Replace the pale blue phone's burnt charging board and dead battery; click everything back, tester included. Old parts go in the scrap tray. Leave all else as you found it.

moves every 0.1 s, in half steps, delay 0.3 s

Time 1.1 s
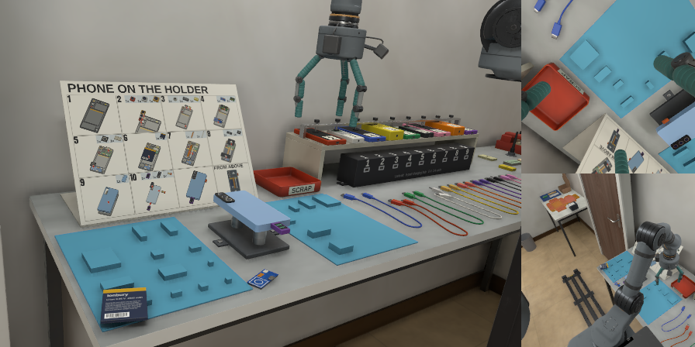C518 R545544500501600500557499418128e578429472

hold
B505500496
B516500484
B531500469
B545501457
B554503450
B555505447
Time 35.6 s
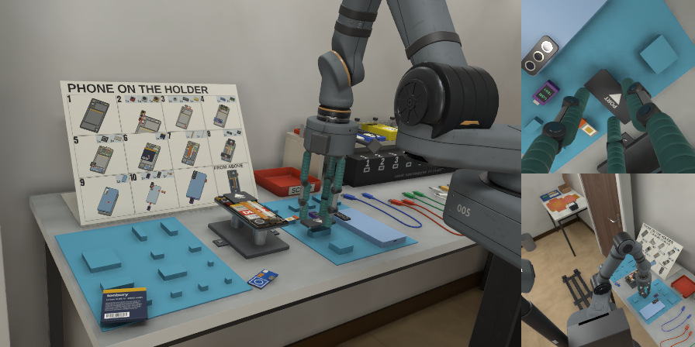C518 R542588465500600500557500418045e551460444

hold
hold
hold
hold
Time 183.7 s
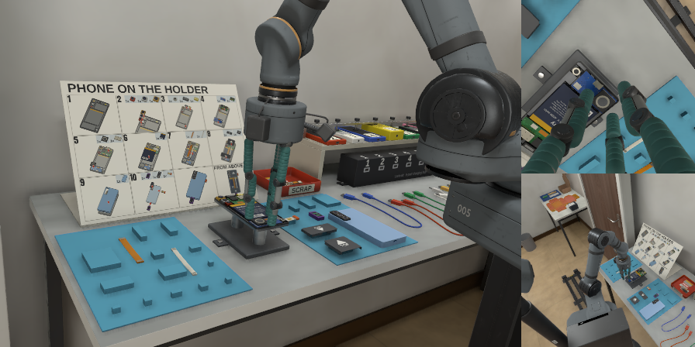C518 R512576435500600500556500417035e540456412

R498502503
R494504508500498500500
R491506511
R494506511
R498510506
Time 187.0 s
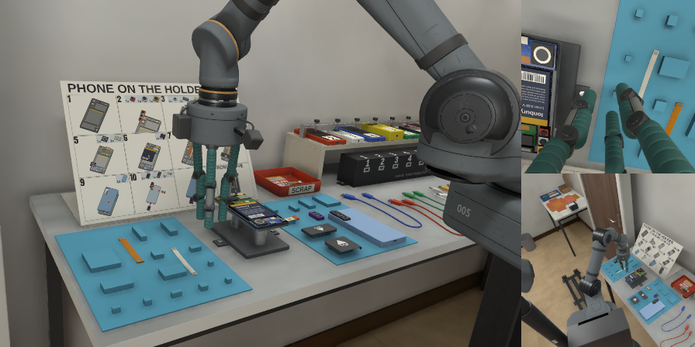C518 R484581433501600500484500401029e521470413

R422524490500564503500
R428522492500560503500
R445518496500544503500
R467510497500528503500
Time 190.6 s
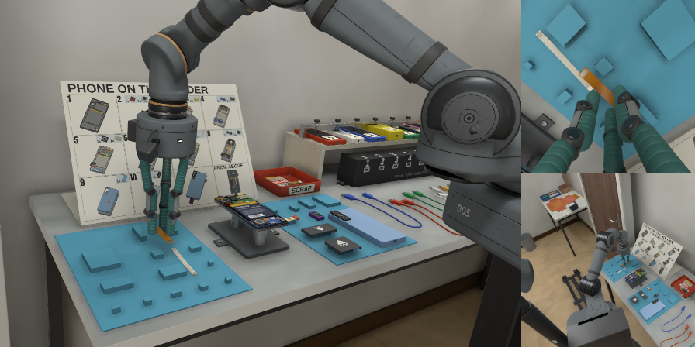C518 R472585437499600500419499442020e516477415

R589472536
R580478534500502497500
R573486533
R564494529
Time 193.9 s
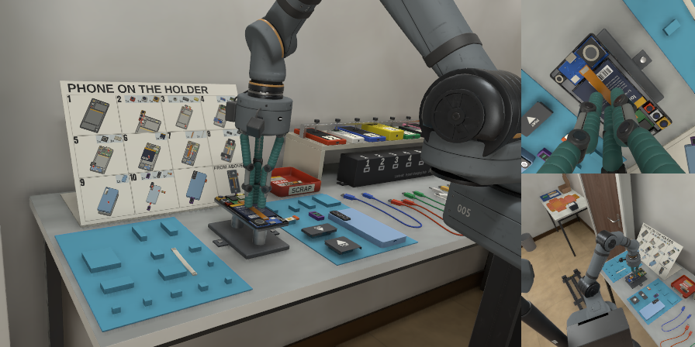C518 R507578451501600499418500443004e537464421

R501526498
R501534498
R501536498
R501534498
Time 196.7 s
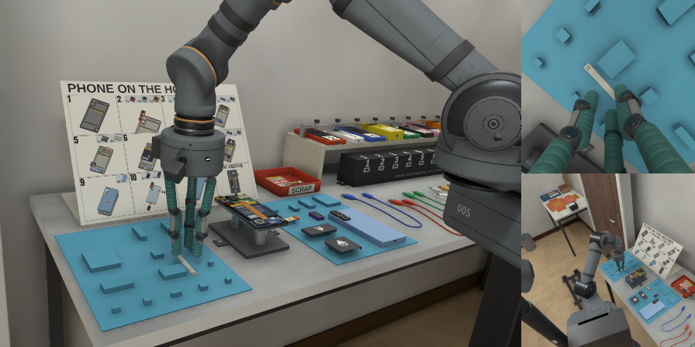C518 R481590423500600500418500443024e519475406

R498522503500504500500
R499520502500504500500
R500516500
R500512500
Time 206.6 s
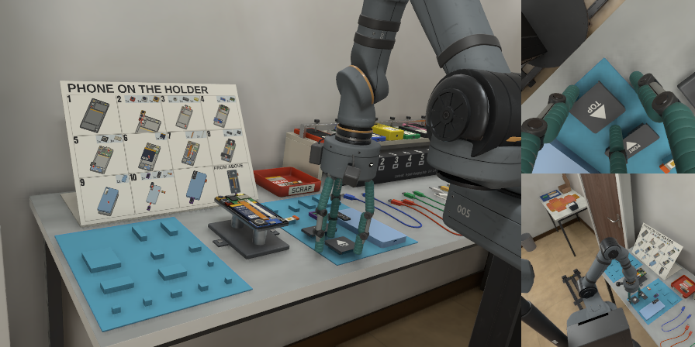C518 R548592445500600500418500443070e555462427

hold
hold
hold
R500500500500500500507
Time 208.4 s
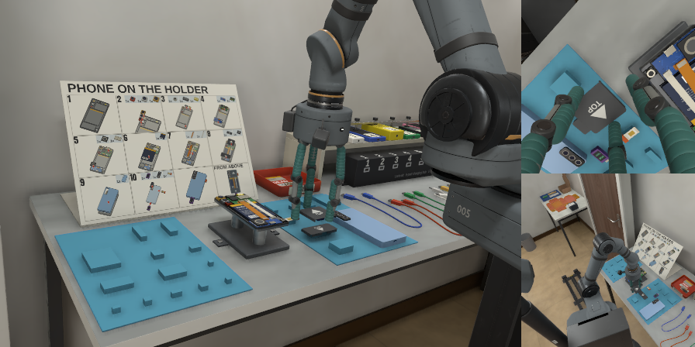C518 R528576452501600500418501443059e548457420

R399498536
R409500533
R433502524
R458502515
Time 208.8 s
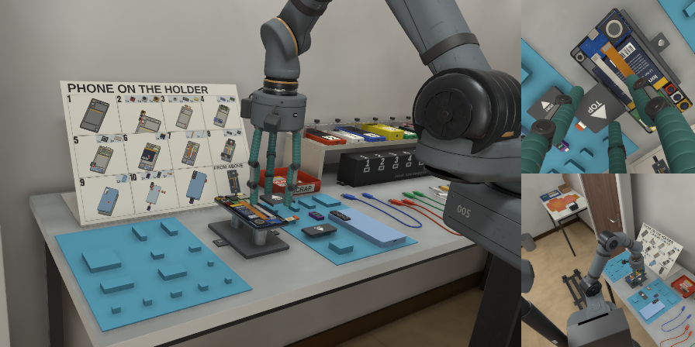C518 R506575459502600500418501443059e536464426

R481502508
R495500504500500503500
hold
hold
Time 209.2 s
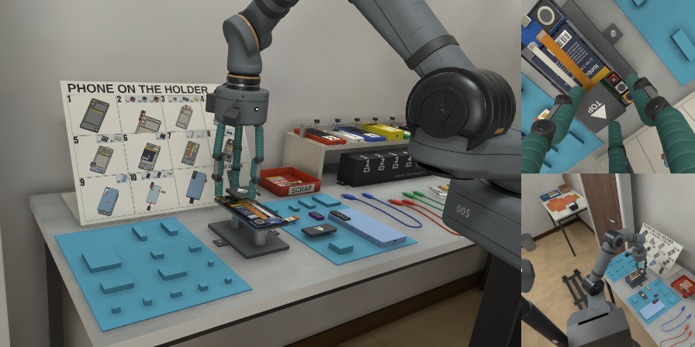C518 R496576463501600500418501443059e530468430

R503508500
R503516500
R502516501
R502512501
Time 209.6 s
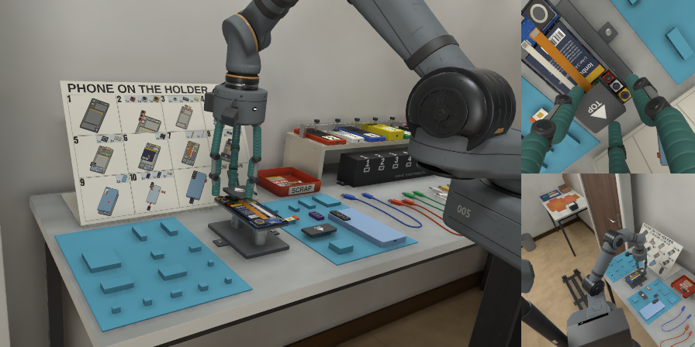C518 R496576463500600500418500443059e530468430

R500506500
R500502500500498500510
R500502500500498500506
R500502500500500500500
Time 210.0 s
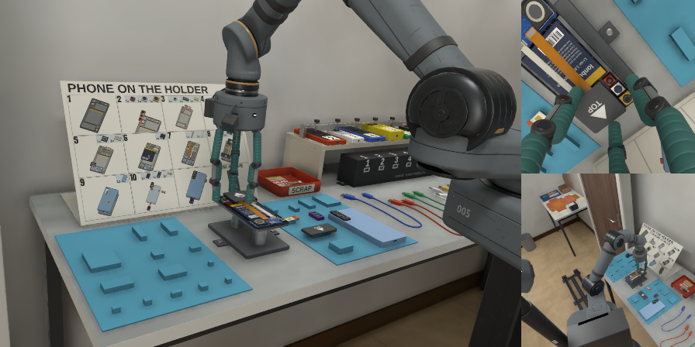C518 R496579463500600500418500443059e530469430

hold
R500500500
R500492500
R502484501500500500465
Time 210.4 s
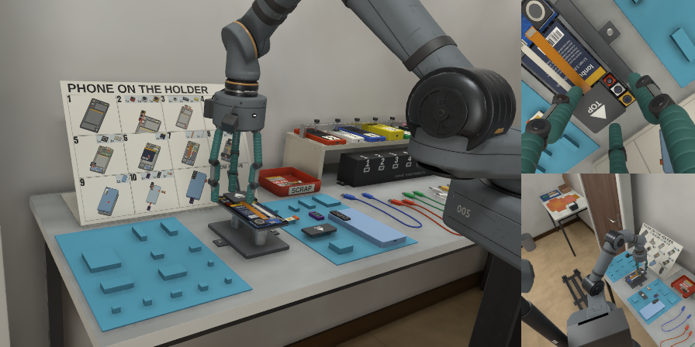C518 R496579463500600500418500443065e530469431

R508486506
R515494509
R520498513
R517500513
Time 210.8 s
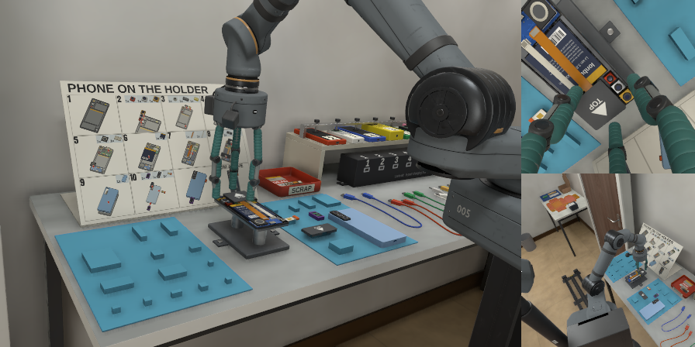C518 R497576464500600500418500442050e531468430

R511506509
R503514502
R500520500
R500522500
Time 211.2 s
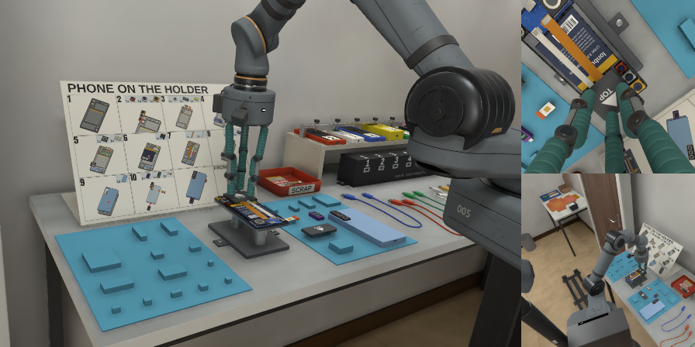C518 R500577466500600500418500443030e532468432

R500528500
R500536500e493524502
R500538500
R500534500
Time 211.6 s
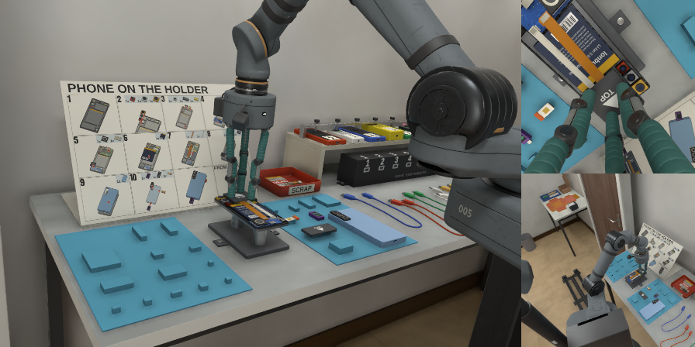C518 R500578466499600500418500443030e532468432

R500520500
R500506500
R500492500
R500478500
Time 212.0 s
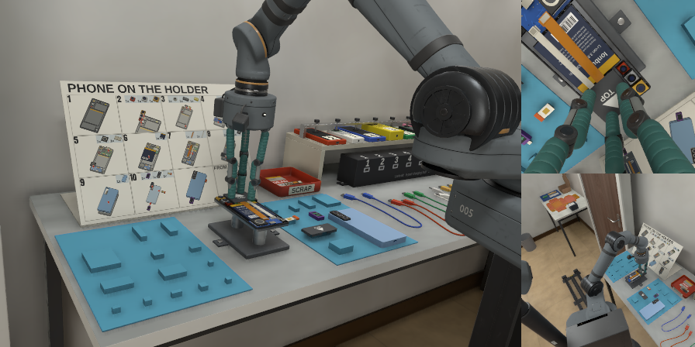C518 R500578466500600500418500443030e532469432

R500478500
hold
hold
hold
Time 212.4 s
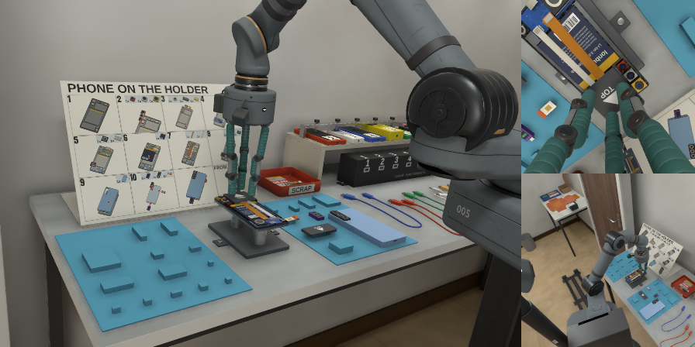C518 R501575466500600500418500443030e533468431

R508500499500492500528
R518502499500480500500
R536504500500462500500
R548504499500448500500
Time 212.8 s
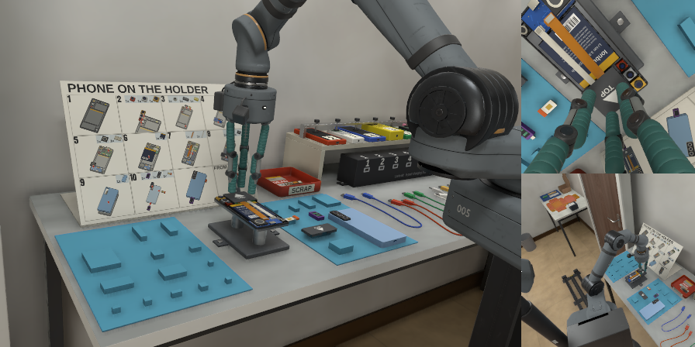C518 R501575466500600500420500441031e533467431

R557504498500440500500
R558504497501438498500
R557510498501440498500
R557516498500440497500
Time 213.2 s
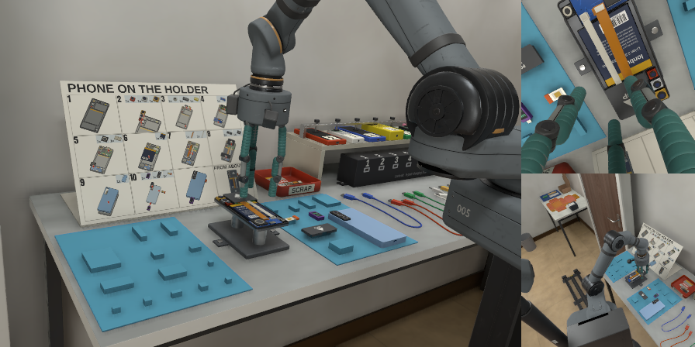C518 R512576466500600500451500413058e538464431

R557522498498438499500
R555526497500438500500
R557528498501438498500
R558528497500438497500
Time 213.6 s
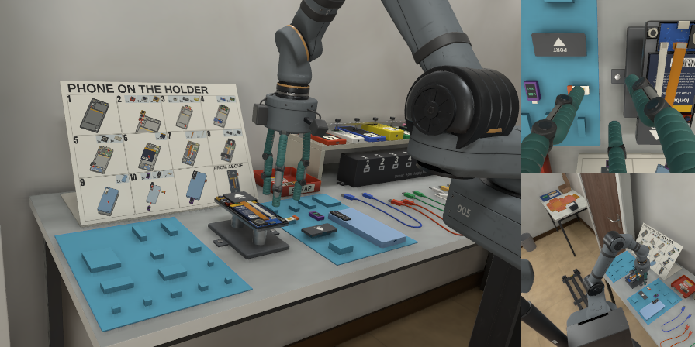C518 R525580466499600500495500400058e544461432

R555526497500440497500
R551524499501444498500
R538520499500458500500
R524512498498474499500
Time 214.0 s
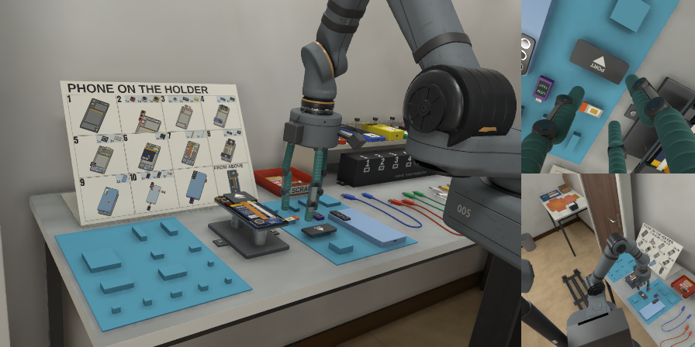C518 R536585465500600500536500407058e549461437

R511506499500486497500
R503502500
hold
hold
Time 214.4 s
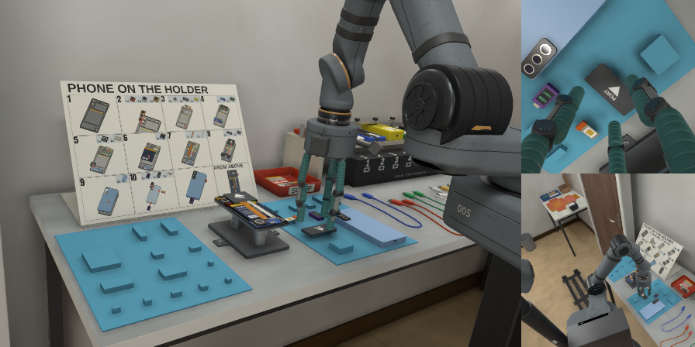C518 R542588465500600500556500417058e551462440

R500508500
R500514500
R500516500
R500512500
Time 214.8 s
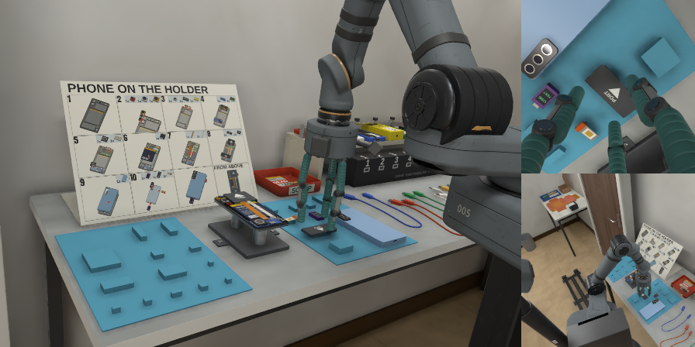C518 R542590465500600500557500418058e551463440

R500506500
R500502500
hold
R500500500500500500481
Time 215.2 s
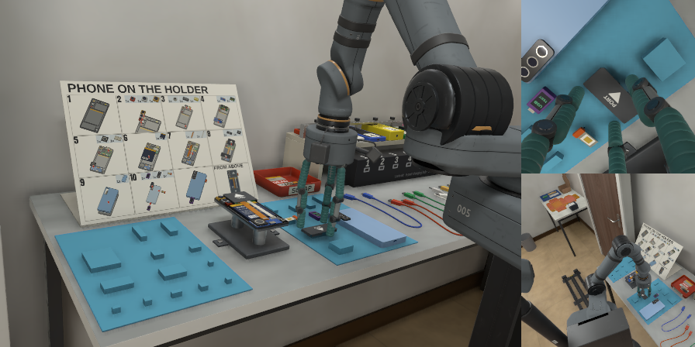C518 R542592465500600500556500417058e550464441

hold
hold
hold
hold
hold
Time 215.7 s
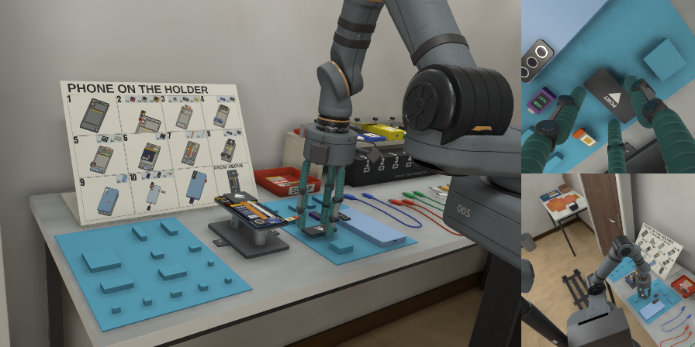C518 R542592465500600500556500417047e550464441

hold
R500500500500500500490
hold
hold
hold
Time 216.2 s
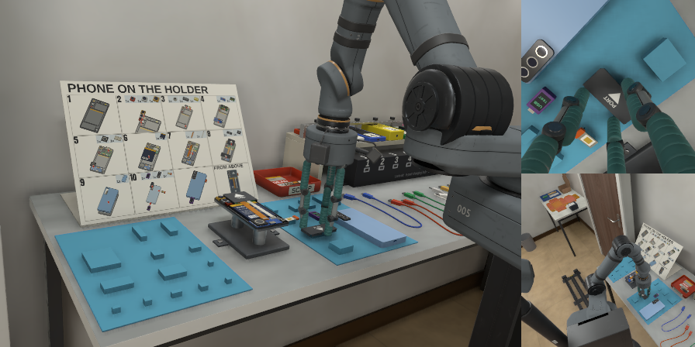C518 R542592465500600500556500417046e550464441

hold
R498488499
R492474494
R474458478
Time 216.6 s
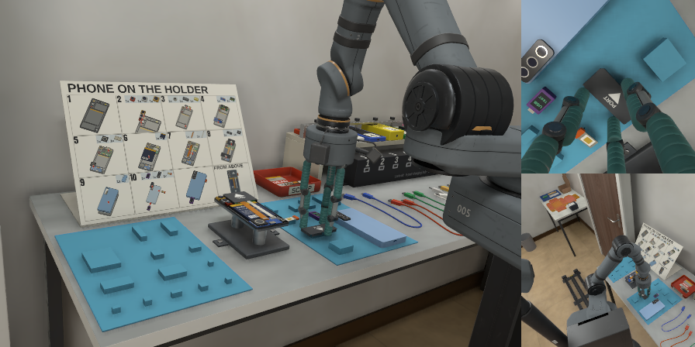C518 R542591465500600500556500417045e550464441

R454446462
R443446453
R441452452499500502500
R446468458
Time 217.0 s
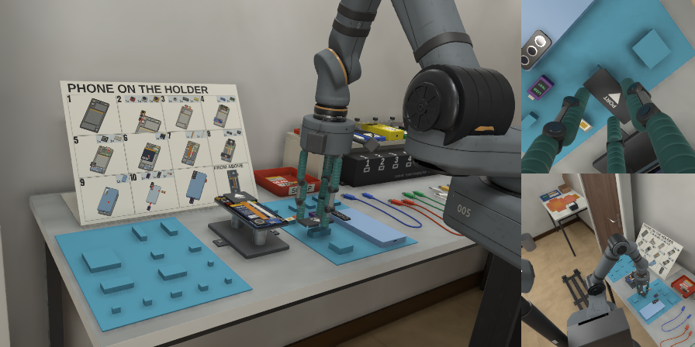C518 R536583460500600500557500417045e549459432

R452484463
R446496458
R438500452
R451502459
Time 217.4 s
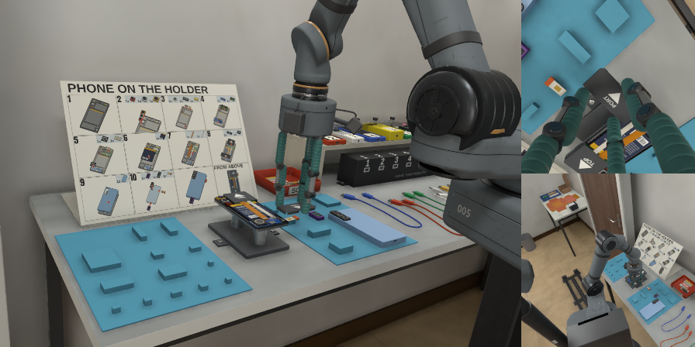C518 R525575451500600500556500417045e546455421

R468502473
R486502489
R496502499
hold
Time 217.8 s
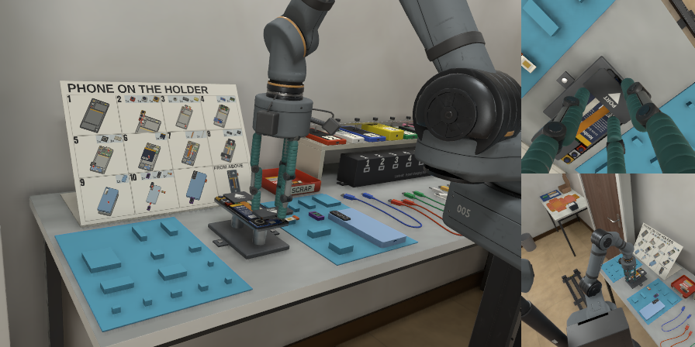C518 R514576442500600500556500417045e541457416

R500500500
hold
R501506498
R501514498
R501516498
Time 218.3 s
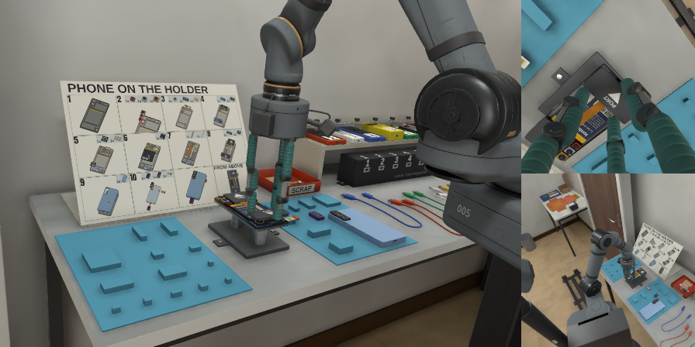C518 R514576442500600500556500417045e541457416

R501512498
R501510498
R500510500
hold
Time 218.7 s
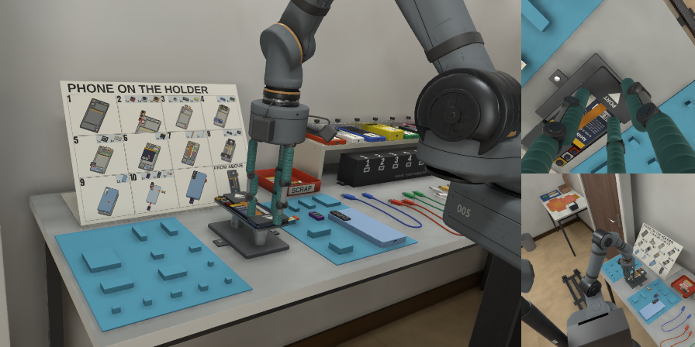C518 R514579442500600500557500417045e540458417

R500506500
hold
R500506500500500500510
R500506500500500500508
hold
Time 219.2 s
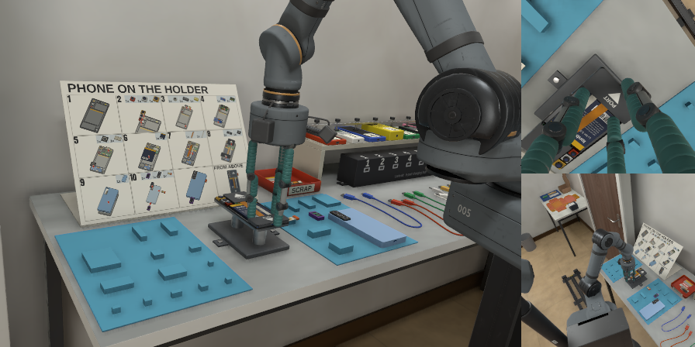C518 R514579442500600500556500417045e540458417

hold
R500502500
R500498500
R500492500
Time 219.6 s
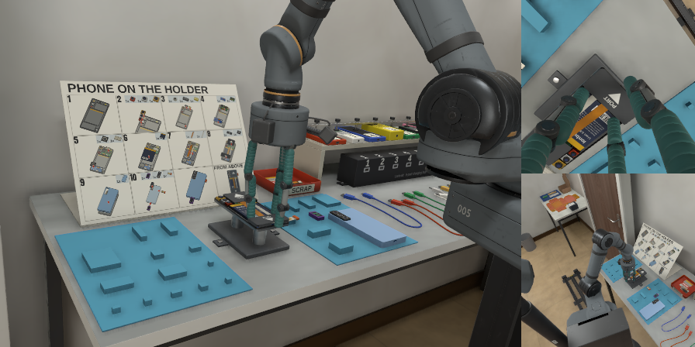C518 R514579442500600500556500417053e540458417

R500486500
R501486498
R506492489
R510498480
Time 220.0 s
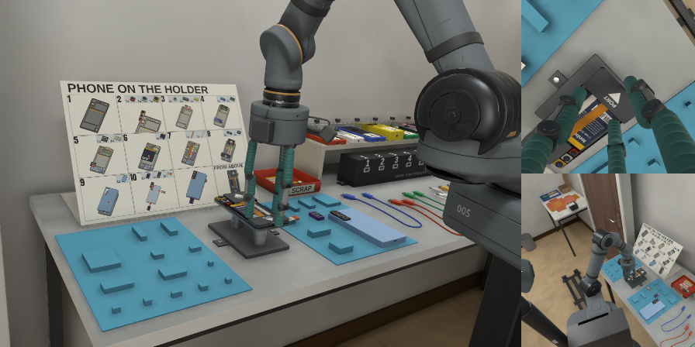C518 R514577442500600500556500417053e540457416

R514500475
R513500477
R507506488
R501514496
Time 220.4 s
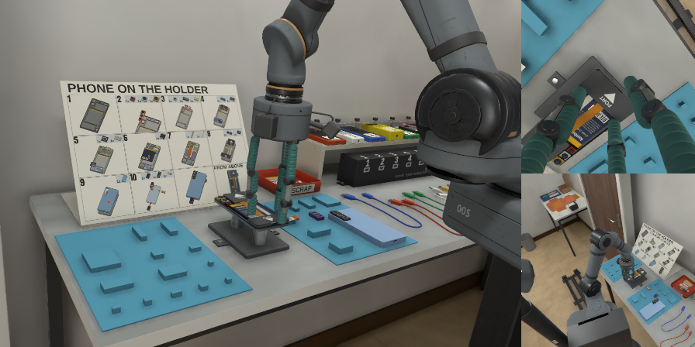C518 R516576438500600500557500418053e542456414

R500520500
R500522500
R500530500
R500538500
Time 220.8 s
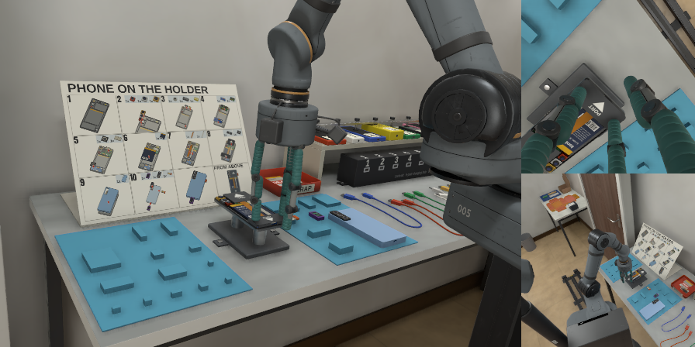C518 R517578436500600500556500417053e542456413

R500538500
R500534500
R500522500
R500506500
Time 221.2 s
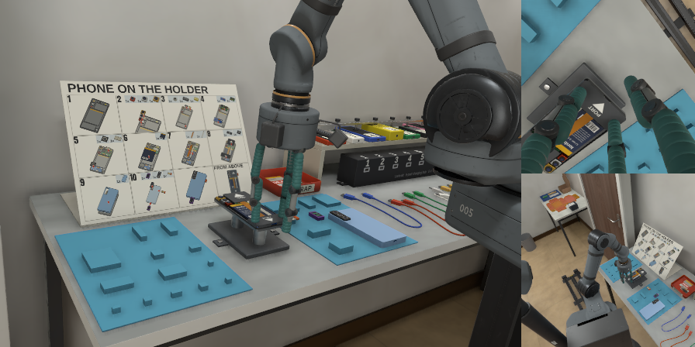C518 R517579436498600502557503418055e542456413

R500492500
R500480500
R500480500
hold
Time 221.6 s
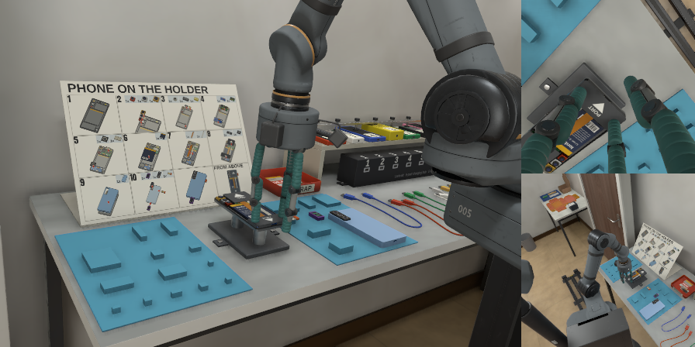C518 R517578436500600501556501417053e542456413

R500498500
R500500500
R502500501500500500540
R511500509500508500540
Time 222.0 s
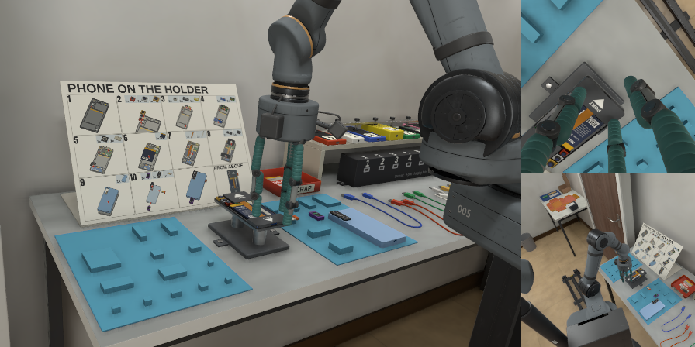C518 R517575436500600500557500417053e543455412

R522502517500518500540
R543504533500534500540
R563506546500550500540
R576510556500560500540
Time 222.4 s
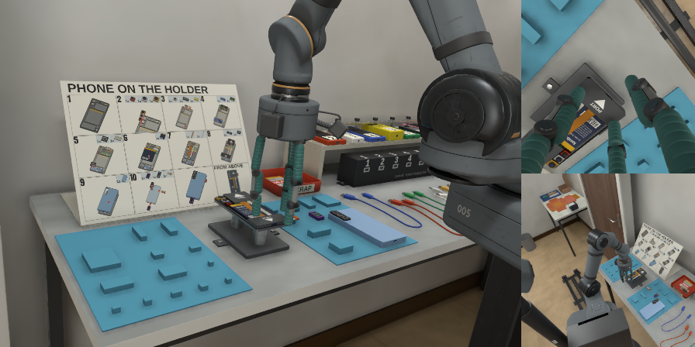C518 R519575438500600500551500414068e545455413

R582516558500564500534e534508541
R582520558500564500500
R583524559501566498500
R584526562501566498500
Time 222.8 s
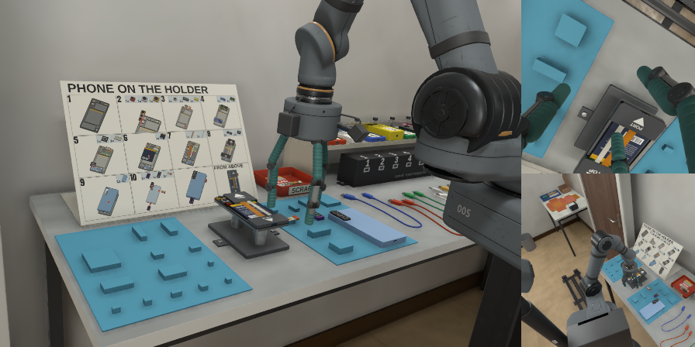C518 R535578450499600499510499401103e551455421

R584526562501566498500
R582524561501564498500
R582524558501564498500
R576524556501560498500
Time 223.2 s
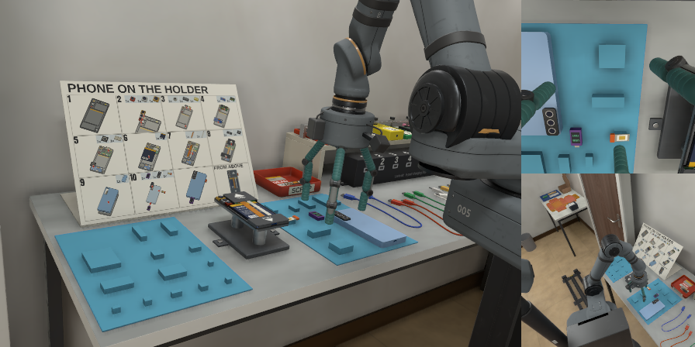C518 R550582462499600499466499406119e559458435

R569524551500554500500
R547524534500536500500
R527522518501520498500
R508514506
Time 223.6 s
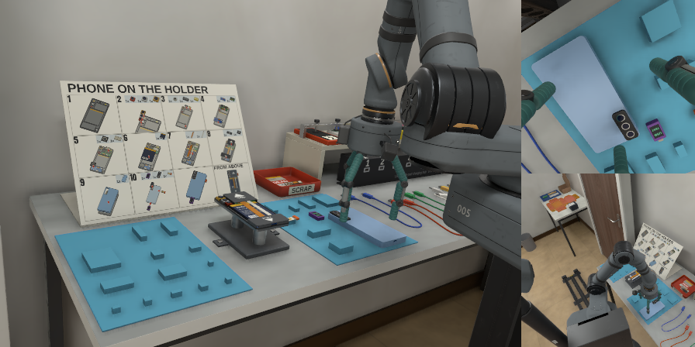C518 R569588476499600499424499435120e569463447

hold
hold
hold
R500508500
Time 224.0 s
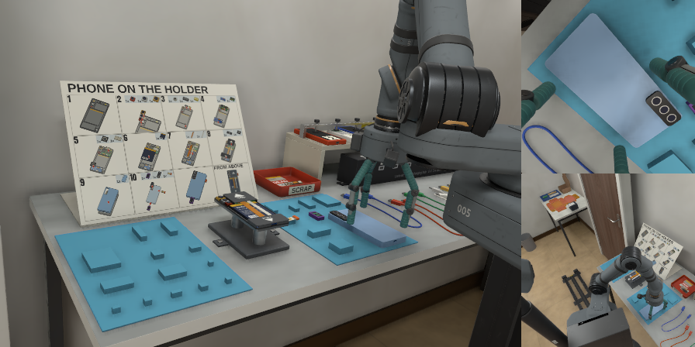C518 R572592478500600500418499443120e571465451

R499516502
R499518502
R500514500
hold
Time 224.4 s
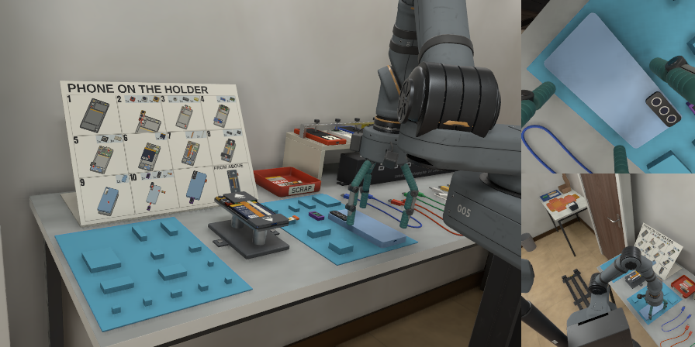C518 R572593478500600500418500442119e571467452

R500502500
R500500500500500500478
hold
hold
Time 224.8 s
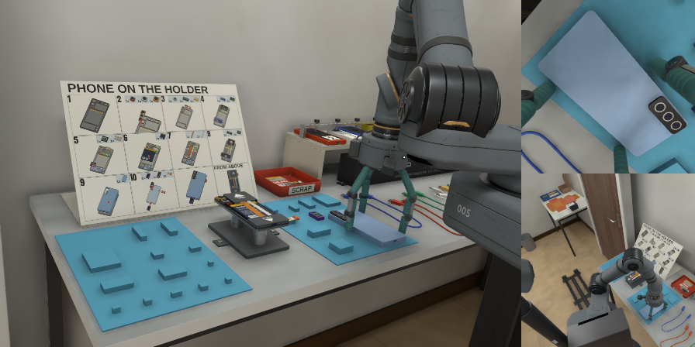C518 R572595478500600500418500442120e571468453

hold
hold
hold
hold
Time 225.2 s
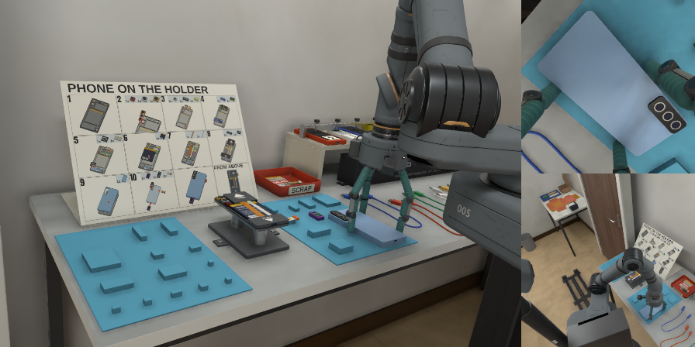C518 R572595478500600500418500442108e571468453

hold
R497488500
R491476498
R476474492
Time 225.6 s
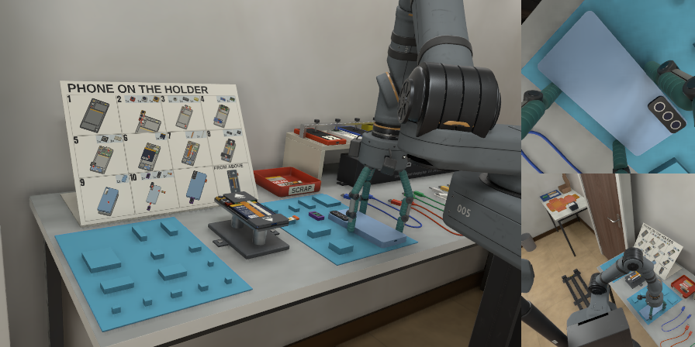C518 R572595478500600500418500442107e571468453

R458474485
R433472476
R410470469
R401468464
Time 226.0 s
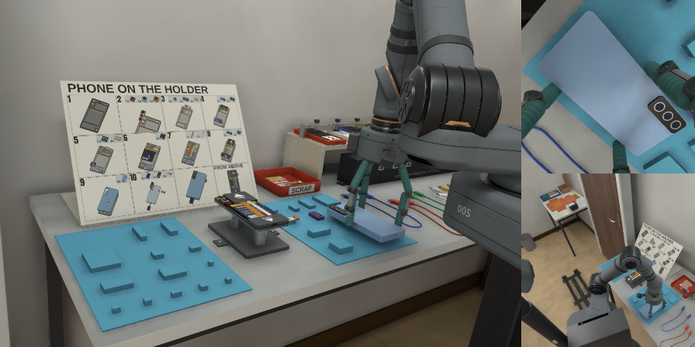C518 R569590477500600500418500443107e567464448

R400468466
R400470466500500503500
R400472466
R397476463
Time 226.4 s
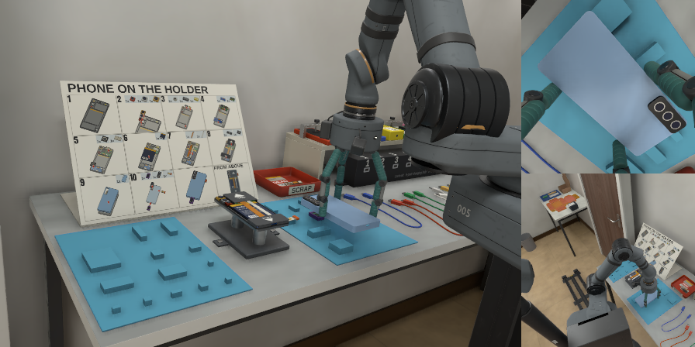C518 R550583470501600500418501443107e555460437

R396480465499500502500
R402488467
R409496468
R431500477
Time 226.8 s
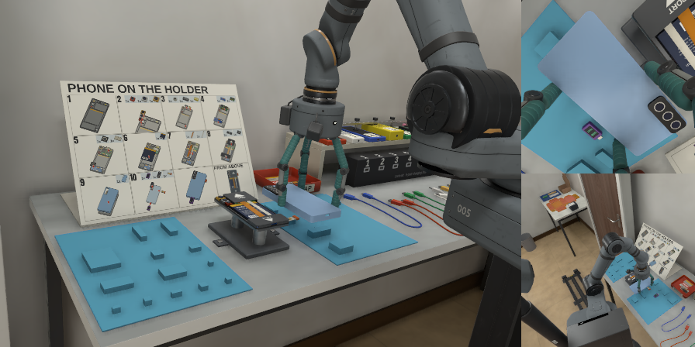C518 R528578462501600501418501443107e545459428

R458500485
R481500495
hold
hold
